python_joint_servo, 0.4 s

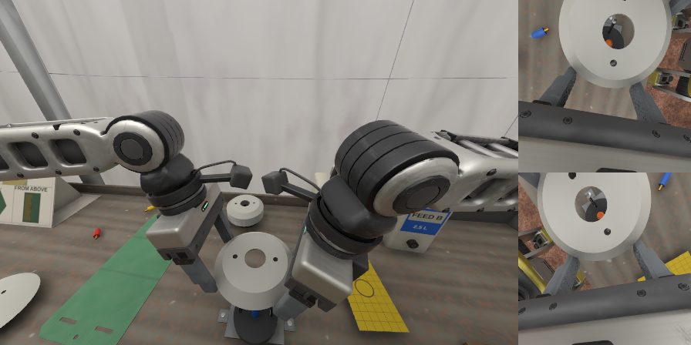R joints 98 34 -77 135 98 -84 34, 283 -34 195, 10 26 -96, 93 -36 0, 77. L joints 106 47 -88 129 110 -77 -12, 310 84 196, -2 -28 -96, -100 9 -1, 76. Torso joints 408. Base. Camera 131 6 459, 88 5 -48, 6 -100 0
right.servo_j([1.709, 0.587, -1.346, 2.348, 1.704, -1.462, 0.585])
right.gripper.move(0.077)
left.servo_j([1.849, 0.816, -1.539, 2.252, 1.921, -1.347, -0.216])
left.gripper.move(0.076)
torso.move(0.408)
base.move(0.000, 0.000, 0.000)

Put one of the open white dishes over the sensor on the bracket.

right.servo_j([1.622, 0.581, -1.435, 2.394, 1.533, -1.399, 0.642])
right.gripper.move(0.075)
left.servo_j([1.748, 0.816, -1.596, 2.278, 1.806, -1.269, -0.247])
left.gripper.move(0.075)
